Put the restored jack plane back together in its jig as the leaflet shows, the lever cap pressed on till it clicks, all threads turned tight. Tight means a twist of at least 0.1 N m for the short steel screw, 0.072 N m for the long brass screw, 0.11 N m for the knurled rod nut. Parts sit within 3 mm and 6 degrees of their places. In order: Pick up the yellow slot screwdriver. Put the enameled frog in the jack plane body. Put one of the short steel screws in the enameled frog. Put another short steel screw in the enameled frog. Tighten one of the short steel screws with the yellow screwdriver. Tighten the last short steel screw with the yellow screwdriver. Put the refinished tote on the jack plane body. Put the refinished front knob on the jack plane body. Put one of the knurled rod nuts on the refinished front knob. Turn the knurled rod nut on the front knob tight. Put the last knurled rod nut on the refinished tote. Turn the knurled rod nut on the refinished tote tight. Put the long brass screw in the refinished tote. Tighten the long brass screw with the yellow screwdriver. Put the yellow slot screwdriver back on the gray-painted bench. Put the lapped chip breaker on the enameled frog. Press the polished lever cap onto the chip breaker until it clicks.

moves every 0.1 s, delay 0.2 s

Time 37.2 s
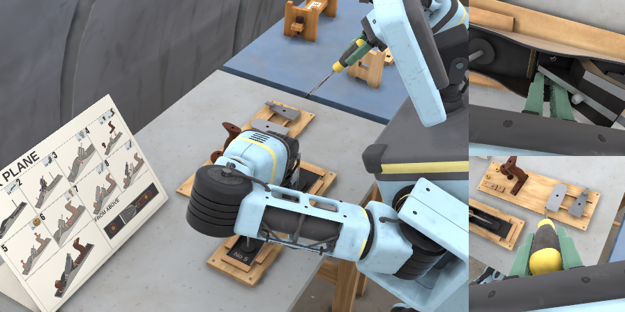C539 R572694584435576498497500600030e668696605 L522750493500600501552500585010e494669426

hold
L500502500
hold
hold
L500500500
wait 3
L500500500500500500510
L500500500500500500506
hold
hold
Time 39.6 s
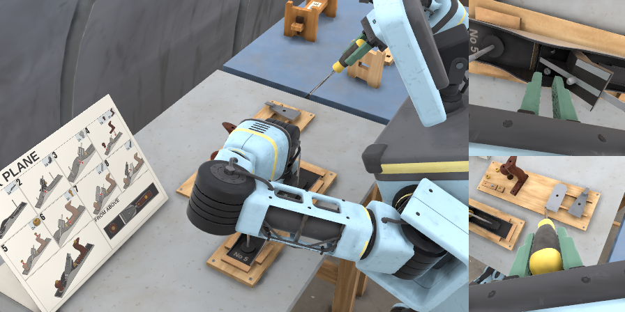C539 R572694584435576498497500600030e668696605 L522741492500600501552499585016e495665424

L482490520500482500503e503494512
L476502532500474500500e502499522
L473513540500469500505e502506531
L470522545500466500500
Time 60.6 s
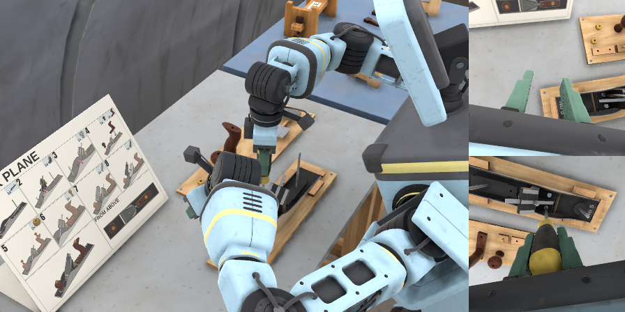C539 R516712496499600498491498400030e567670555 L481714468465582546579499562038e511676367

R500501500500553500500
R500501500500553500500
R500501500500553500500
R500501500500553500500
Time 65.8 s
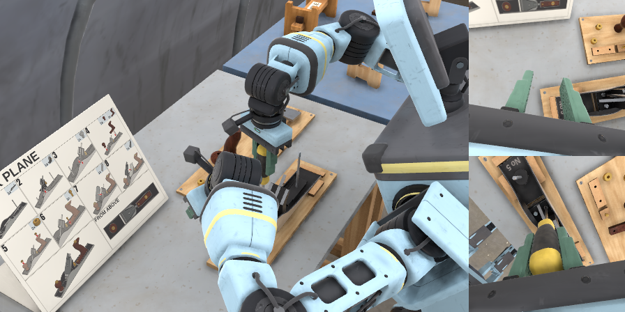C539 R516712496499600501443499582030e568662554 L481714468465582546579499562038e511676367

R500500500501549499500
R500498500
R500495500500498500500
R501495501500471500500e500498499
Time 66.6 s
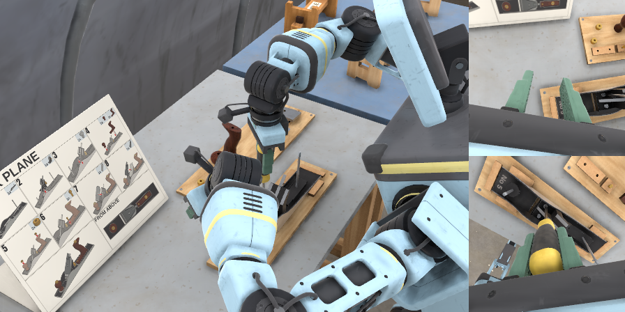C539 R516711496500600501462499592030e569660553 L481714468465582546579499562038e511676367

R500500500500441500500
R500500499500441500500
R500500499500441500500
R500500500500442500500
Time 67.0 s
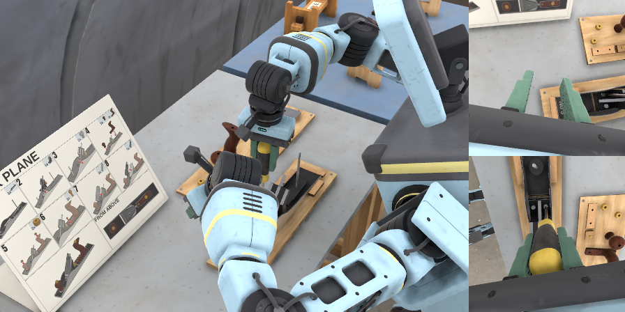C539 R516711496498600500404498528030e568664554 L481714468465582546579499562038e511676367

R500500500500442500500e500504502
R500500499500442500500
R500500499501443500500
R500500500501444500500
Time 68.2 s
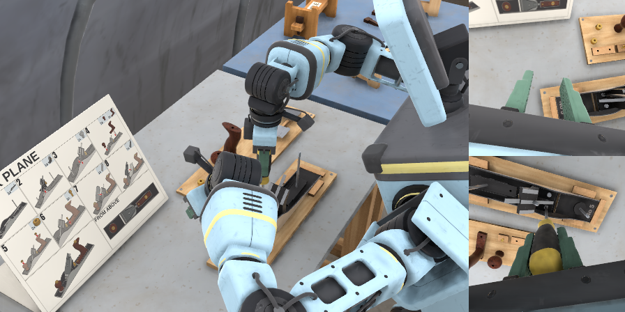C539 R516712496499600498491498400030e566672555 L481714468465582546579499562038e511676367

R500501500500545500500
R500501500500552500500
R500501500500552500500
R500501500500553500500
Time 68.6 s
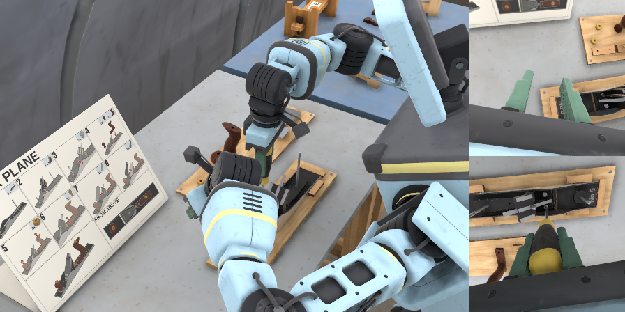C539 R516712496498600499450498413030e566671555 L481714468465582546579499562038e511676367

R500501500500553500500e503491500
R500501501500553500500
R500501501500554500500
R500501500500554500500
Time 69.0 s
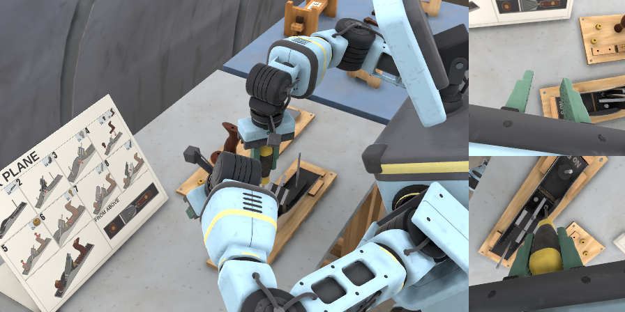C539 R516712496498600500403498475030e567668555 L481714468465582546579499562038e511676367

R500501500500553500500
R500501500500552500500
R500501500500553500500
R500501500500553500500
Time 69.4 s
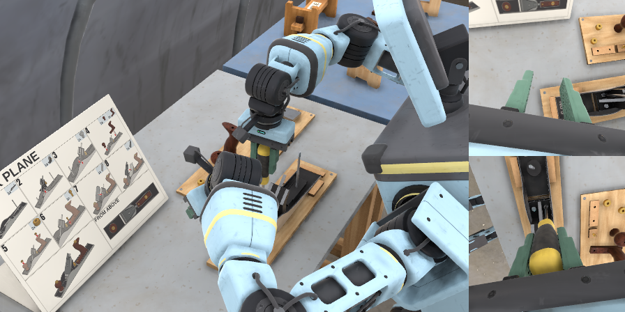C539 R516712496499600501415499553030e568665554 L481714468465582546579499562038e511676367

R500501500500553500500
R500501500500554500500
R500500500500548500500e503490498
R500498500500526500500
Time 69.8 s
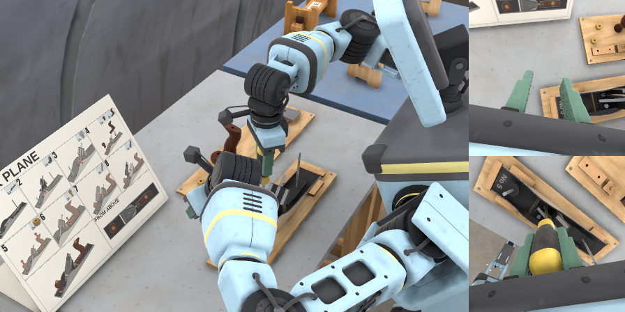C539 R516713496500600500480500598030e568662553 L481714468465582546579499562038e511676367

R500495500500499500500
R500495500501470500500
R500497500501450500500
R499500500500442500500
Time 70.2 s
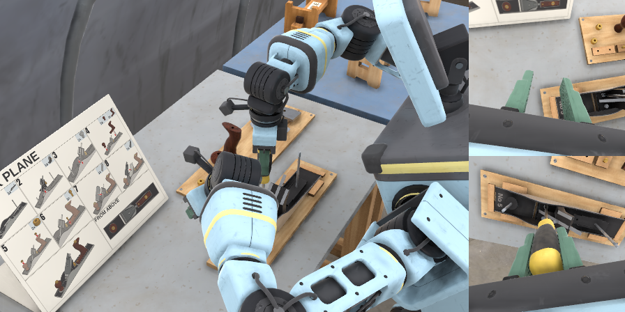C539 R516711496500600500503500600030e569659553 L481714468465582546579499562038e511676367

R499500500500442500500
R500500500500442500500
R500500500500441500500
R500500500500442500500e500505503
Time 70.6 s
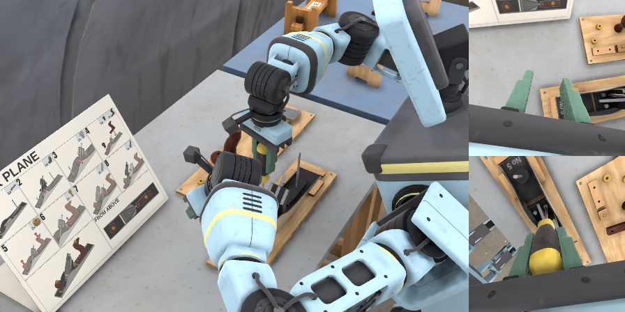C539 R516711496499600501425499566030e568663553 L481714468465582546579499562038e511676367

R500500500500441500500
R500499500500440500500
R500500500500441500500
R500500499500443500500
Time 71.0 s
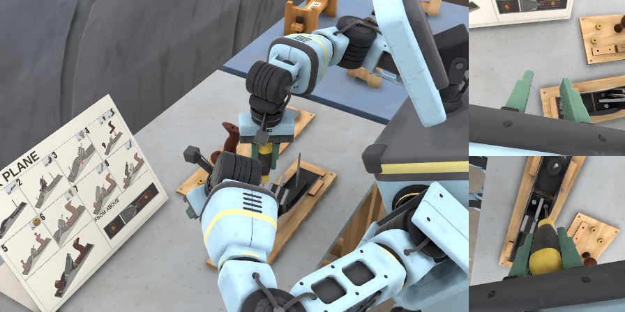C539 R516711496498600500401498483030e567666554 L481714468465582546579499562038e511676367

R500500499500443500500
R500500499500444500500
R500500500500446500500
R500501500500463500500
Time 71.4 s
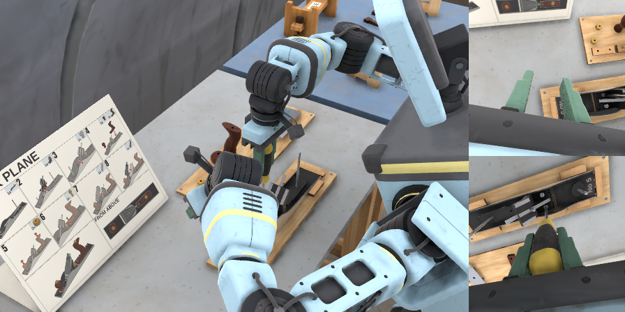C539 R516711496498600498449498414030e567670555 L481714468465582546579499562038e511676367

R500501500500485500500
R500503500
R500504500
R500503500
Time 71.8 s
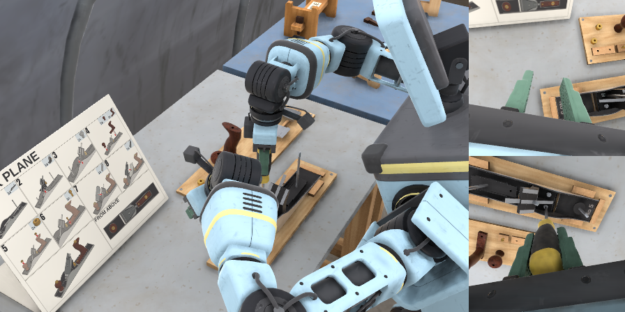C539 R516712496499600498491498400030e566672555 L481714468465582546579499562038e511676367

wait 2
R500500500
R500497500
hold
R500500500
R500503500
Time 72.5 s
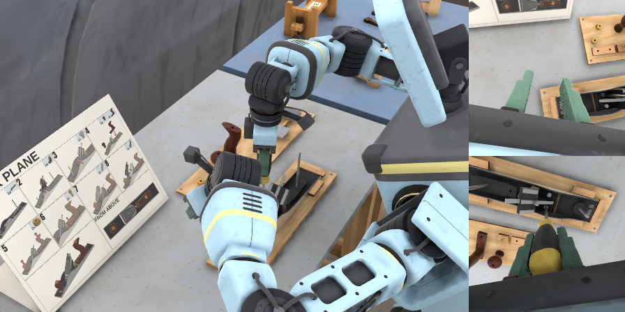C539 R516712496499600498491498400030e566672555 L481714468465582546579499562038e511676367

R500504501
R500503501
hold
R499503500
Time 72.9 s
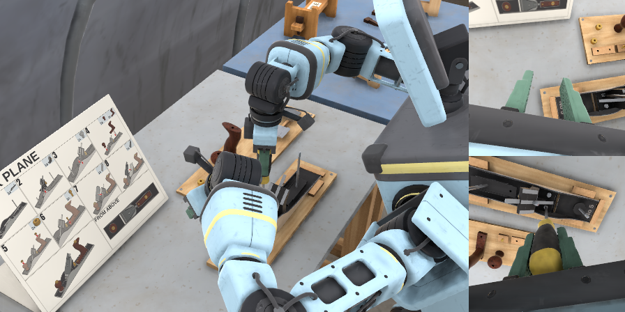C539 R516712496499600498491498400030e566672555 L481714468465582546579499562038e511676367

hold
hold
R500500500
R500497501
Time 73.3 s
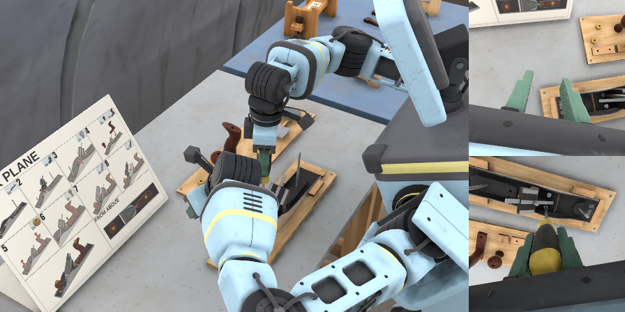C539 R516712496499600498491498400030e566672555 L481714468465582546579499562038e511676367

hold
R500500500
R500503500
R500504500
R499503500
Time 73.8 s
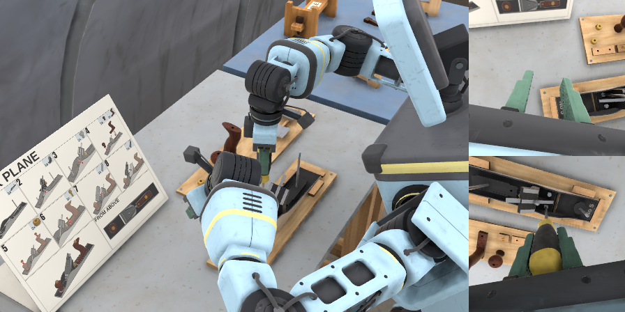C539 R516712496499600498491498400030e566672555 L481714468465582546579499562038e511676367

hold
R500501500
hold
R500501500500503500500
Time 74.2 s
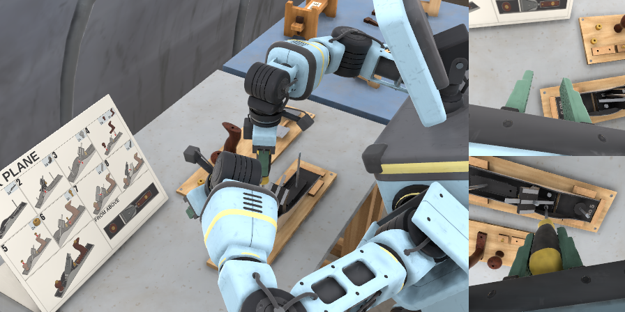C539 R516713496499600498491498400030e566673555 L481714468465582546579499562038e511676367

R499501500500522500500
R499501500500542500500e502494501
R500501500500551500500
R500501500501553500500
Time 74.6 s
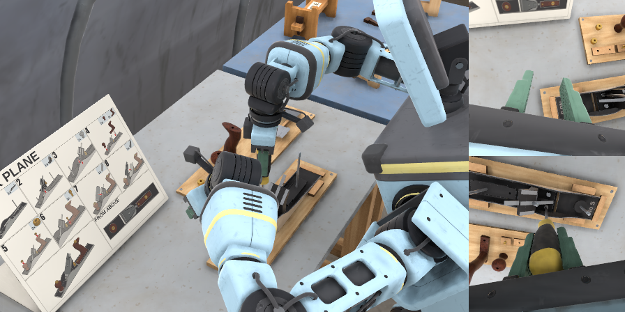C539 R516713496499600498477498403030e566672555 L481714468465582546579499562038e511676367

R500501500500554500500
R500501501500554500500
R500501501500553500500
R499501500500553500500
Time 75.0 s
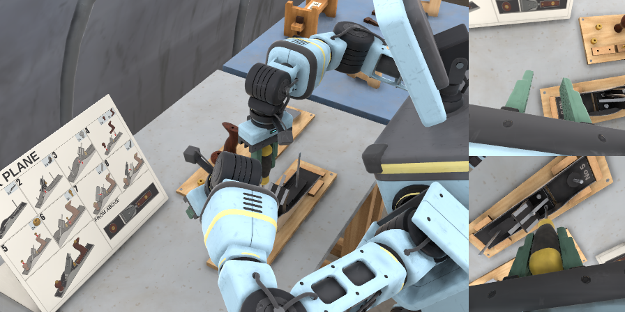C539 R516713496499600499415499448030e567669555 L481714468465582546579499562038e511676367

R499501500501553500500
R500501500501553500500e502489497
R500501501500553501500
R500501501500553501500
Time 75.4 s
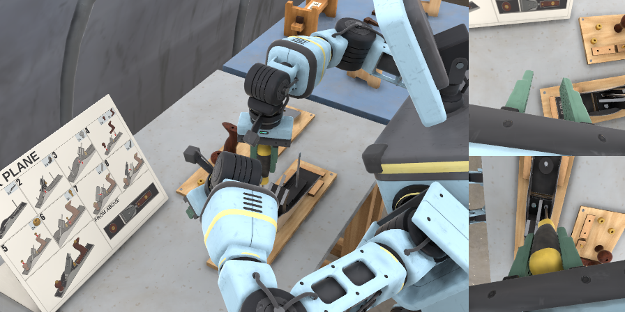C539 R516713496499600500403499526030e567667554 L481714468465582546579499562038e511676367

R499501500501553500500
R499501500501553500500
R500501500501553500500
R500500501501548500500
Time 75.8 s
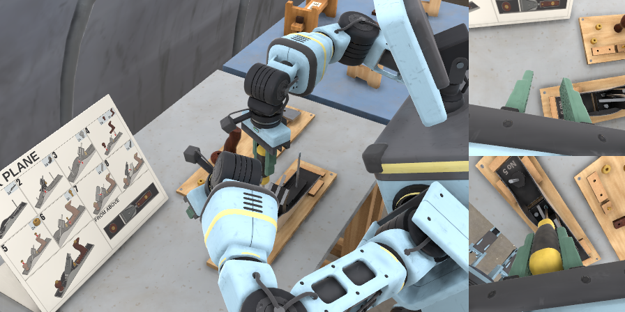C539 R516713496500600500452500588030e568663553 L481714468465582546579499562038e511676367

R500498501
R500495501501498500500
R500495501501471501500
R500497500500451501500
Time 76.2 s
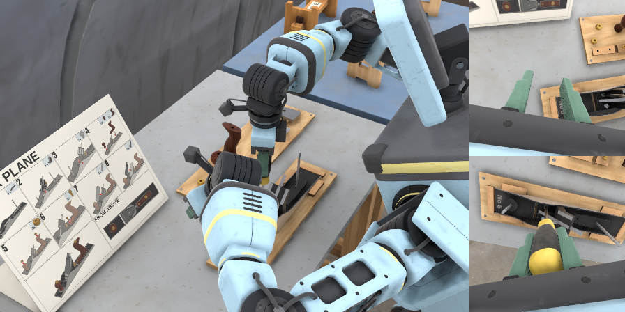C539 R516713496501600500512500599030e569661553 L481714468465582546579499562038e511676367

R500499500500443500500
R499500500500442500500
R499501500500441500500
R500500499500441500500e498505500
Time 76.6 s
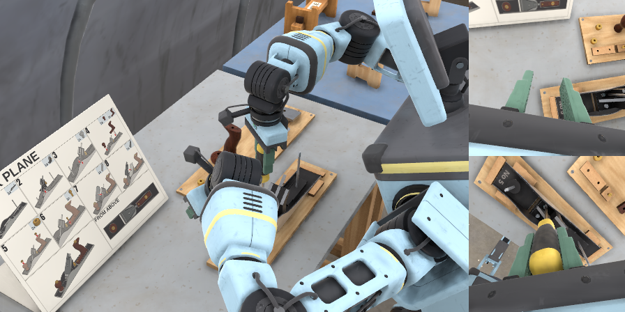C539 R516711496500600501452499588030e568663554 L481714468465582546579499562038e511676367

R500500500500442500500
R500499500500441500500
R500500500500441500500
R500500499500442500500
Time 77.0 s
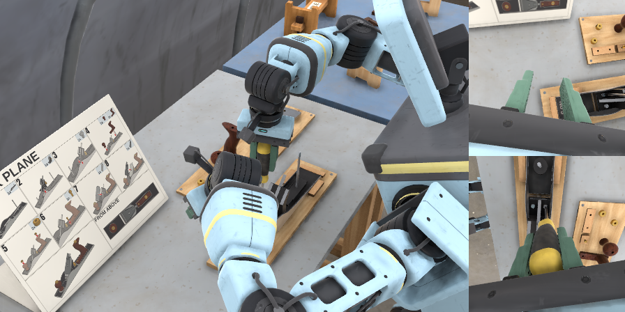C539 R516711496499600500401499517030e567666554 L481714468465582546579499562038e511676367

R500500499500443500500
R500500499500443500500
R500500500500444500500
R500500500500446500500
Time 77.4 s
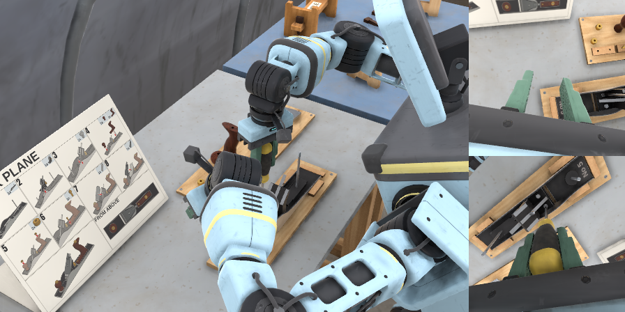C539 R516711496498600499425498434030e567670555 L481714468465582546579499562038e511676367

R500501500500462500500
R500501500
R500503500500497500500
R500504500
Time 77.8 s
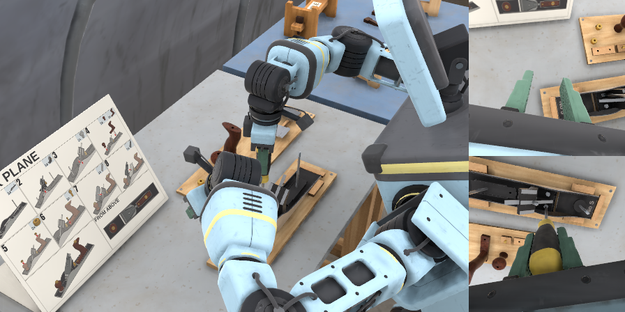C539 R516712496499600498489498401030e566672555 L481714468465582546579499562038e511676367

R500503500
hold
hold
R500501500500523500500
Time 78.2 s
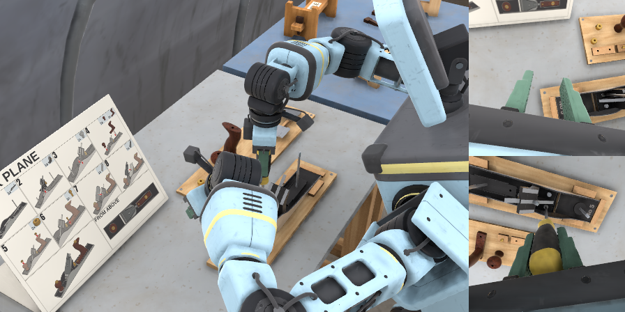C539 R516713496499600498491498400030e566673555 L481714468465582546579499562038e511676367

R500501500500545500500e502493501
R500501500500552500500
R500501500500553500500
R500501500500552500500
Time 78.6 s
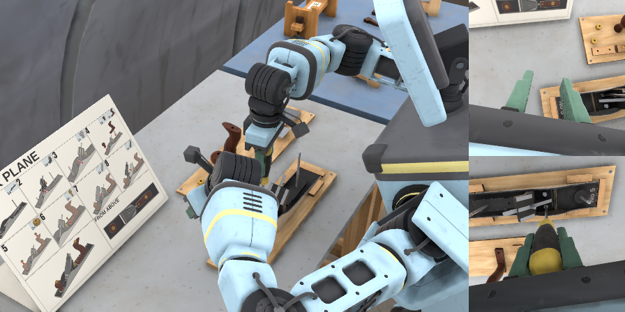C539 R516713496498600499450498413030e566671555 L481714468465582546579499562038e511676367

R500501500500553500500
R500501500500553500500
R500501500500553500500
R500501500500553500500
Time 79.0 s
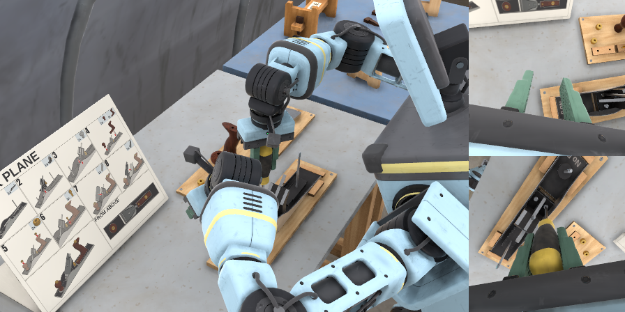C539 R516713496499600500403499476030e567669555 L481714468465582546579499562038e511676367

R499501500500553500500
R500501500500553500500
R500501500500553501500e502491499
R500501500500552501500
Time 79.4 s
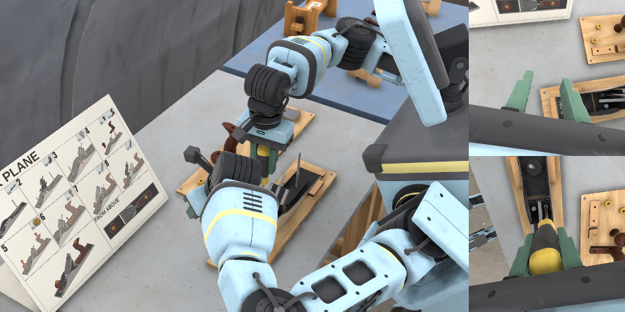C539 R516713496500600501416499554030e567667554 L481714468465582546579499562038e511676367

R499501500500553500500
R499501500500553500500
R499500500500549500500
R500498500
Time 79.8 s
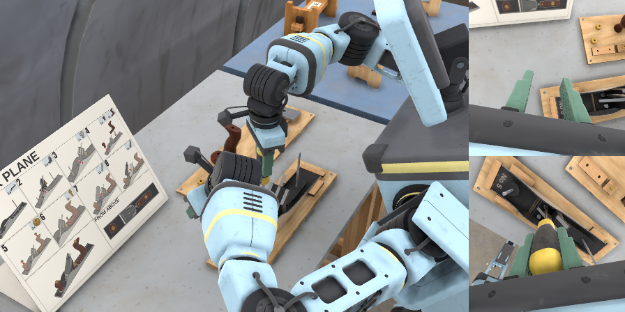C539 R516713496501600500480500598030e568663553 L481714468465582546579499562038e511676367

R500495500501498501500
R500494500501470501500
R499497501500450500500
R499500500500442500500
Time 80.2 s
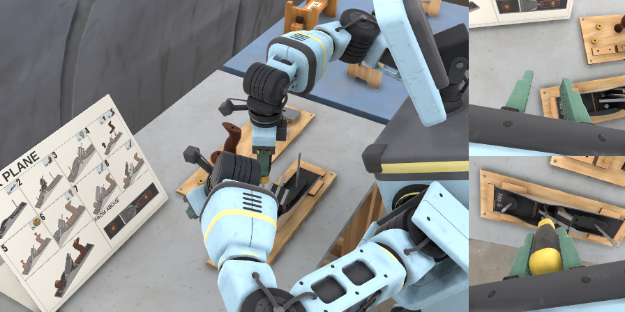C539 R516712496500600501502499600030e568661553 L481714468465582546579499562038e511676367

R500500500500441500500e499504501
R500500500500442500500
R500500500500442500500
R500500500500442500500
